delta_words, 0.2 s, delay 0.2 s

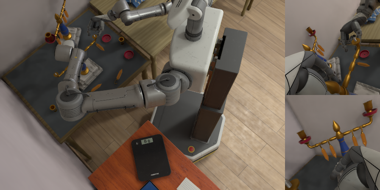R -389 1510 999, -41 54 -74, -88 0 48, 16, tips 15 28 134, 16 73 136, 7 47 80, -11 43 71. L -458 1441 833, 0 100 -1, 21 0 -98, 21, tips 16 -34 133, 26 -70 135, 6 -72 135, -11 -67 131. Base. Camera 1702, -6 92 38, 100 7 0

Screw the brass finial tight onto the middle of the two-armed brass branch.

R right 0 close 1t500499500i500500500m499500500r500500500 L left 2 up 1 cw 35 close 15t501477492i497515495m500508498r500500500 B500500500
